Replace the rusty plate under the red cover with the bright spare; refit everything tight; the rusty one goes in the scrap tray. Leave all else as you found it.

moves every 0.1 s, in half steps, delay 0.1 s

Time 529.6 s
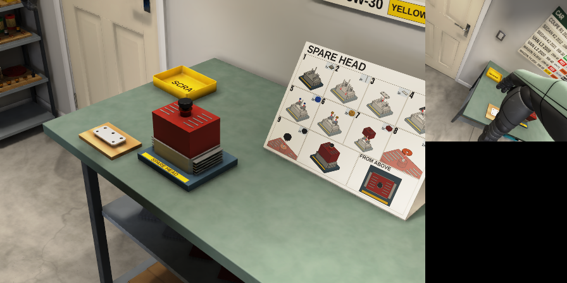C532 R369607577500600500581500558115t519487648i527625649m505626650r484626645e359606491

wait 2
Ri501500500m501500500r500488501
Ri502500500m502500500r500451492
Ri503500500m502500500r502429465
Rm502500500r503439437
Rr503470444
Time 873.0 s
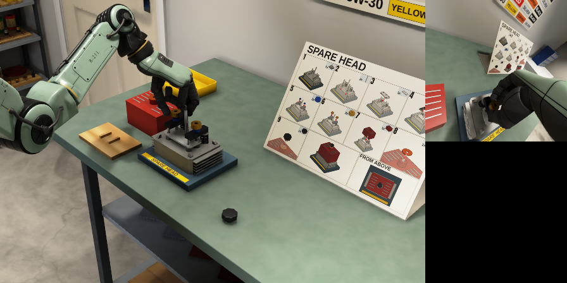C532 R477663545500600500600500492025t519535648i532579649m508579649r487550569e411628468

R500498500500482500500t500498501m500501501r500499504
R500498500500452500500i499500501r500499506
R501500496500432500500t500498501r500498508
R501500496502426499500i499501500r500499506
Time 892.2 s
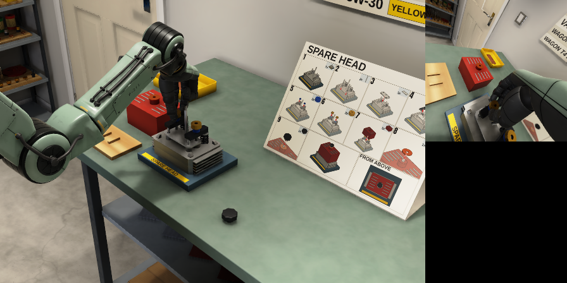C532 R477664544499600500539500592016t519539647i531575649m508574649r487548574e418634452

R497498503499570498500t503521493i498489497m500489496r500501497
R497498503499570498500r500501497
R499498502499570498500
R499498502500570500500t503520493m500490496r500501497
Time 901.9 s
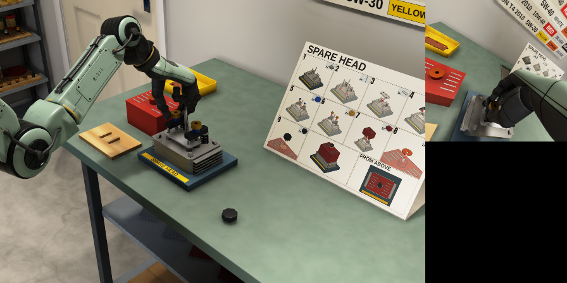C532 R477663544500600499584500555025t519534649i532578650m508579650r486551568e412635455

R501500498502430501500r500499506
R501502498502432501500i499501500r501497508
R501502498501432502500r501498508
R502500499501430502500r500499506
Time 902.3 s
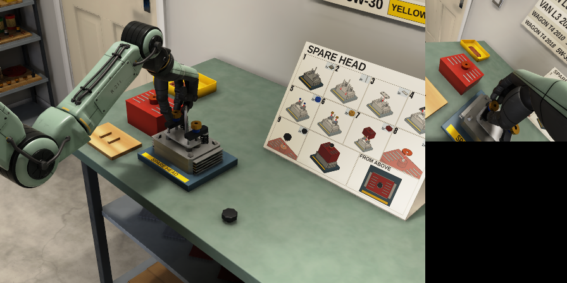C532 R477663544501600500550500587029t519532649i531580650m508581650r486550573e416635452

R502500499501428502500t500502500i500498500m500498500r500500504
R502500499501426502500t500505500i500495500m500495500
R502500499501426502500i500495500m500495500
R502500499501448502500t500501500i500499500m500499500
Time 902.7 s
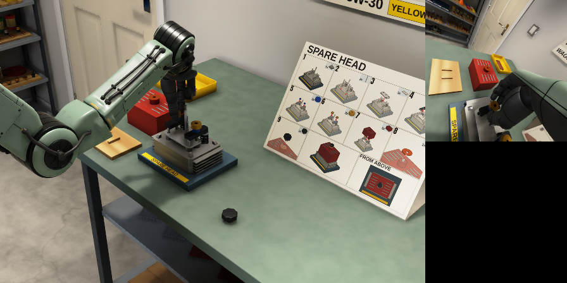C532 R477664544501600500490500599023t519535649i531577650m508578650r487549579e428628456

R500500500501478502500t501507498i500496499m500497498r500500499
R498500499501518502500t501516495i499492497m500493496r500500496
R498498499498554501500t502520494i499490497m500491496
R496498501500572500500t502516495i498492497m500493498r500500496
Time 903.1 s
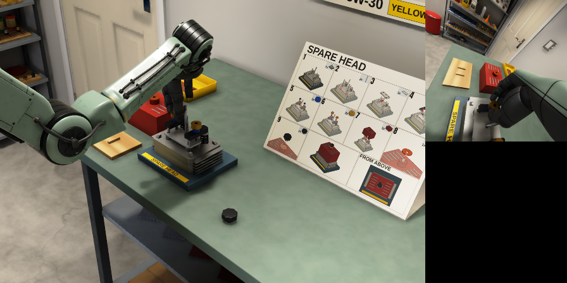C532 R478664544500600500486500599017t519539648i531575650m508575648r487549577e427629455

R496498501500574500500t503517494i498491497m500492497r500500497
R496498501500572500500t504521493i498489497m500491497r500500497
R496498501499572498500r500500497
R499498502499572498500r500501497
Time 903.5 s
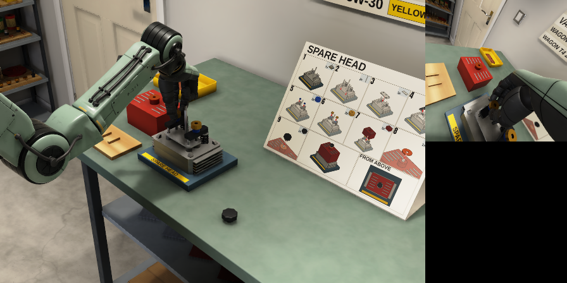C532 R477664544499600500540500591016t518539648i531575650m508574649r487549573e417635452

R499498502500570500500i498489496m499491496r500501497
R499498502499570498500
R499498502499556498500t506521493r500501497
R499498502499528498500
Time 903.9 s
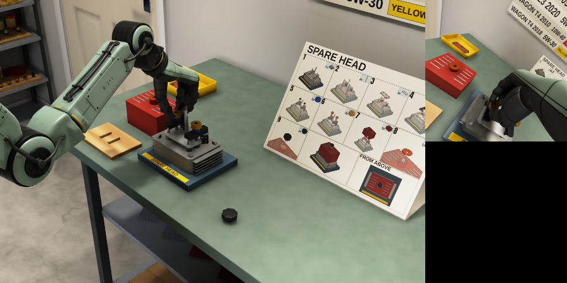C532 R477664544500600500581500559016t517539648i531574649m508574649r487550570e411635455

hold
R500498500500502500500t508521493r500501499
hold
hold
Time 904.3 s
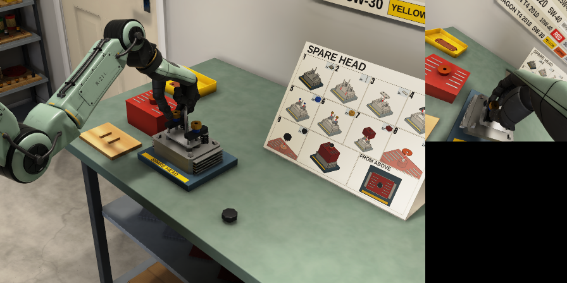C532 R477664544500600500585500553016t517539648i531574649m508575649r487551568e411635455

R500498500500532500500
R501498502500562500500
R501498502498572501500
R501498502498576501500t509522493
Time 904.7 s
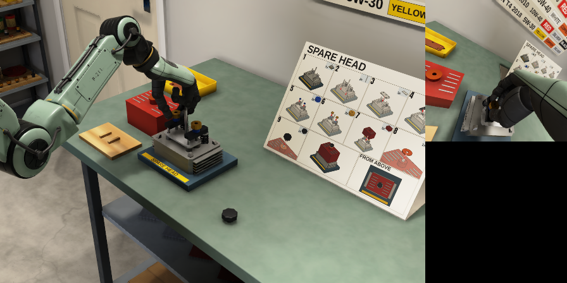C532 R477664544500600501597500526016t518540648i531574649m508575649r487551567e410632461

R500498500499560498500
R500498500499528498500
hold
Rm500488495
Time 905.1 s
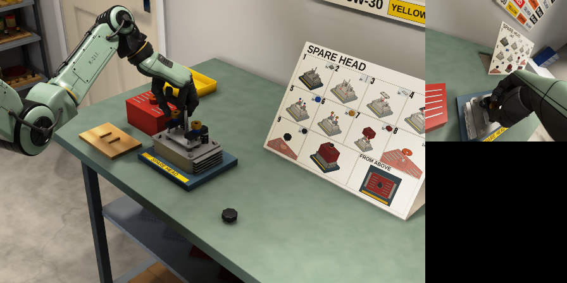C532 R477664545500600500600500492016t518540648i531573649m508576649r487551567e410629467

hold
R501498498500502500500t504511497i499496499m500494498
Rt500501500i500501500m499500500
Rt500499500m499501500
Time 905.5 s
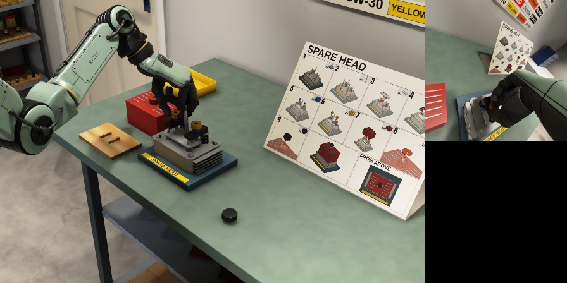C532 R477664545500600500600500492017t518539648i531574649m508576649r487551567e410629467

R499500498500502500500i500501500
R500500500500484500500t501500500m500501500
R500500500498452501500t501500500i500501500m500502500
R499500498500432500500t501498500i500503500m500503500
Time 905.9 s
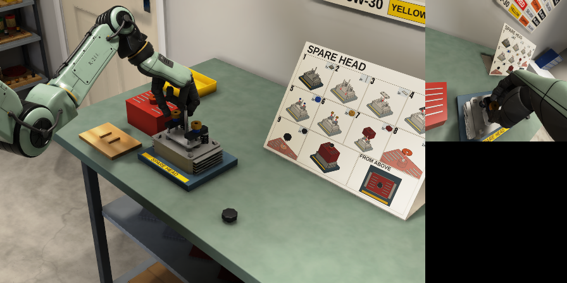C532 R477664545500600499600500509021t518537648i531575649m507578649r487551567e410631464

R501500496502426499500t500498499
R501500496502426499500t500498499m500501500
R500500500501428502500t500498500m500499500r500499502
R500500500501430502500t501498500i500501500m501500500r500498506
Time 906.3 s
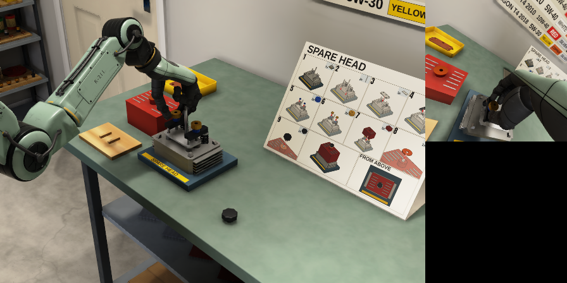C532 R477664544500600499580500560025t518535648i531578649m507580649r487551568e412635455

R502500499502432501500t501498501
R502500499502432501500t501498501i499502501r500499507
R502498499502430499500r500499507
R502498499500428500500
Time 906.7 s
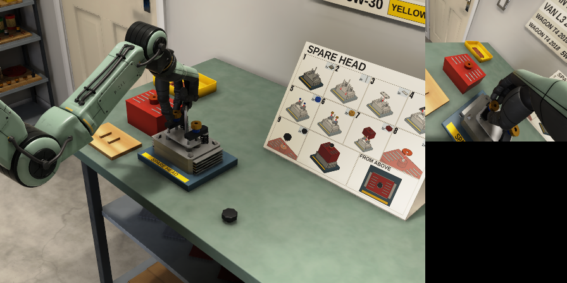C532 R477663544501600500538500592029t519532649i531580650m508580649r487549576e418634452

R500500500501428502500t500502500i500499500m500500501
R501500502501426502500t500505500i500495500m500496501
R502500499501426502500t500505500i500494500r500500501
R502498499501448502500t500502500i500498500m500498500
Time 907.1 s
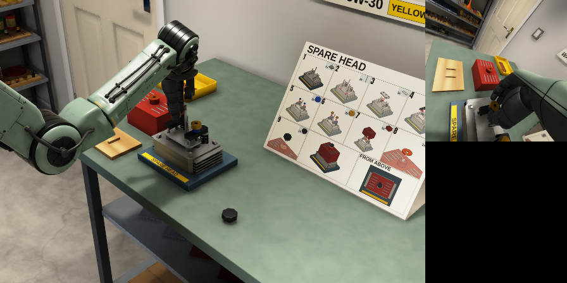C532 R477664544501600500483501599022t519536649i531577650m508577650r487548579e428628456

R500498500501478502500t501507499i500496499m500496499r500500499
R498500499501518502500t501514496i499493498m499493497r500500496
R498500499501554502500t502518494i499491497m499492496
R498498501500572500500t502517494i498491497m499493497r500500496
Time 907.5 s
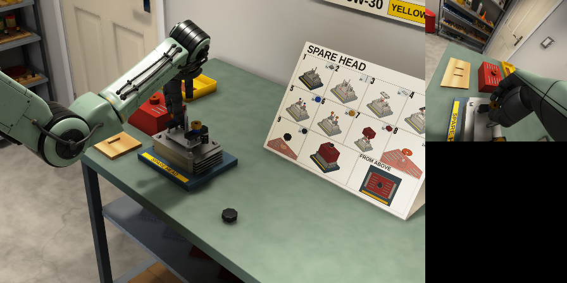C532 R477664544500600500493500600017t518539648i531575650m508575649r487548576e427629455

R498498501500574500500t504519494i498490497m500491496r500500497
R498498501500572500500t506521493i498489497m500489496r500500497
R499498502499572498500t509521493r500500497
R501498502499570498500t512521493r500501497
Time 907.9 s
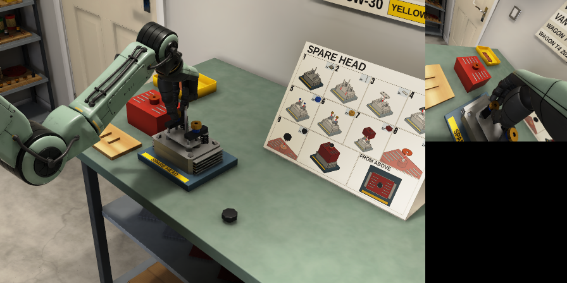C532 R477664544499600500547501588014t512540647i531573649m508575649r487548573e417635452

R500498500499570498500m499489495r500501497
R498498501499570498500
R497498503499556498500t515521493i497488496m499493497r500501497
R497498503499528498500
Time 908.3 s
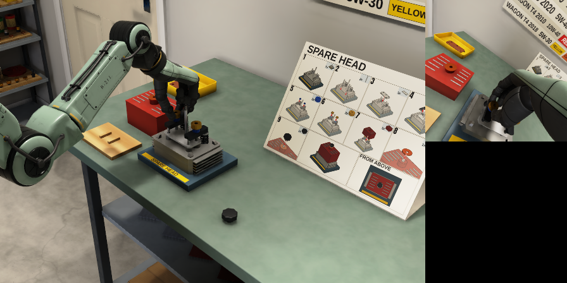C532 R477664544500600501581500559013t513541647i532574650m508573648r487549570e412636454

hold
R499498502498502501500t515521493i497488495r500502499
hold
hold
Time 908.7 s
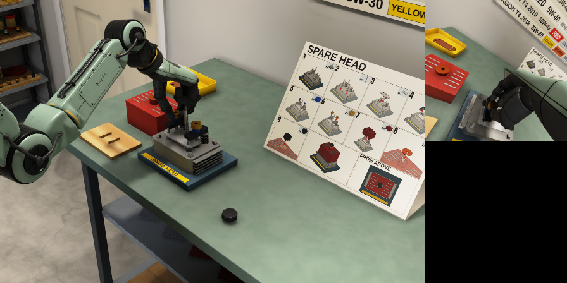C532 R477664544500600500585500552013t514541647i531575650m507570648r487552567e411635455

Rt508512497i498492498m500498499
Rt501501500i500499500m501500500r500499500
Rt500499500i500500501m500501500
Ri500501500m500501500
Rt501499500
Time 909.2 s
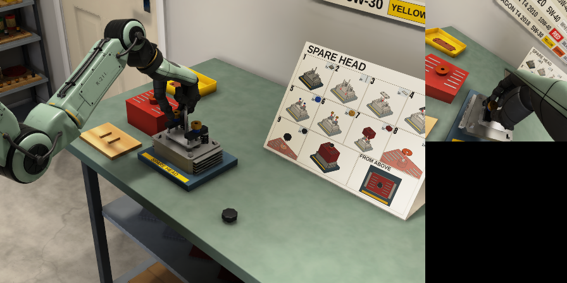C532 R477663544500600500585500552015t513539647i531576650m507572648r487551567e411635455

Ri500501500m500501500
Rt501496500i500505500m500504500
Rt504492501i500506500m500510501r500498506
Rt507490501m501511501r500497508
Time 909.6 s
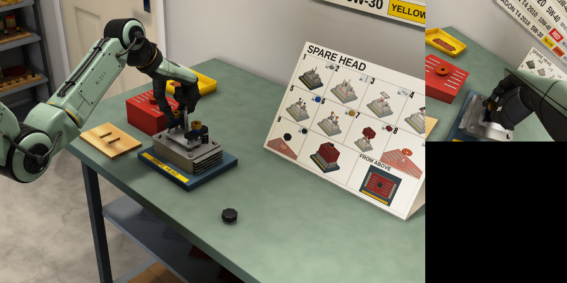C532 R477663544500600500585500552022t513536647i531579650m507575648r487551567e411635455

Rt505495501m501507501r500498509
Rm501501501r500499506
Rr500500504
R500492500r500500503
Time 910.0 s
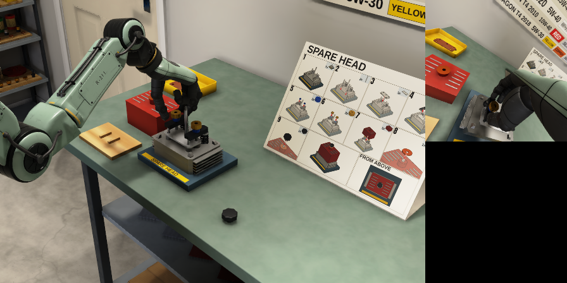C532 R477663544500600500585500553034t519529649i531583650m508583650r487548577e411635456

R500470500
R500452500
R500442500
R498446501t500497500i499503500m500503500
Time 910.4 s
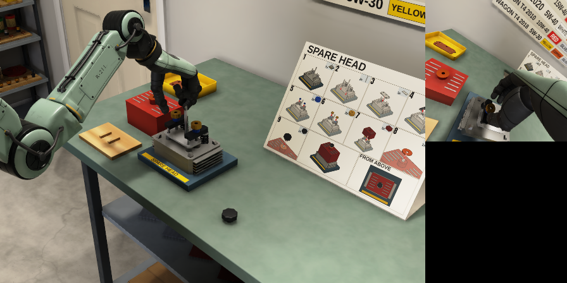C532 R477656544500600500585500553034t519530649i531583650m508583650r487548580e413633458

R499462502500498500500t500494500i499506500m500506500
R496480507t500491500i500509500m500510500
R494486516498498501500t501489500i500511500m500511500
R492490523498496501500t501488500i500511500m500511500
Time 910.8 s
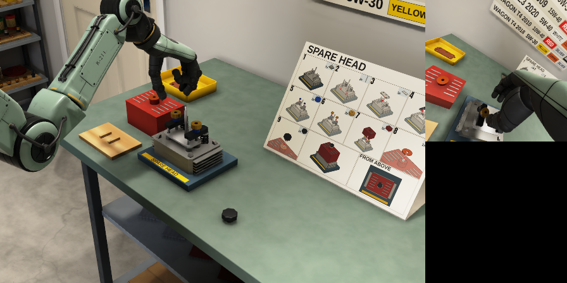C532 R476648545500600500584500554048t519523649i531590650m508590650r487548580e414631461

R489498530500496500500t500488500i500511500m500511500
R486504535500496500500t500488500i500511500m500511500
R483508539500496500500t500489500i500511500m500511500
R482510542502494499500t500489500i500511500m500511500
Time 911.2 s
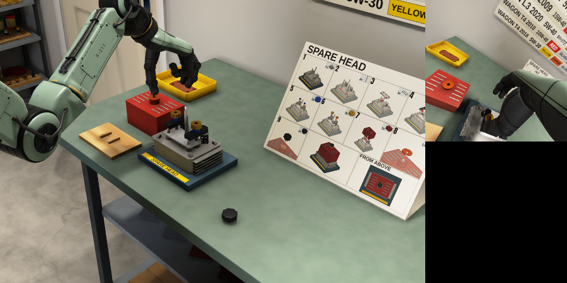C532 R474648553500600499583500556076t519508649i531604650m508604650r487548580e414629465

R482514540t500489500i500511500m500511500
R482514540500496500500t500488500i500511500m500511500
R482516542500494500500t500489499i500509499m500511499
R484518541502494499500t500491498i500507499m500510499
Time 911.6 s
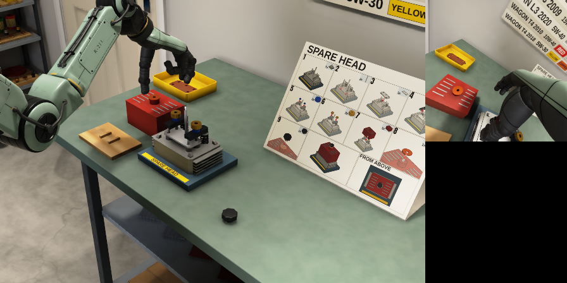C532 R470651562500600499581500559106t519493649i531619650m508618650r487548580e413626470

R483518539502494499500t500495499i500505499
R483518538m500503500
R483520538500496500500
R483520539502494499500
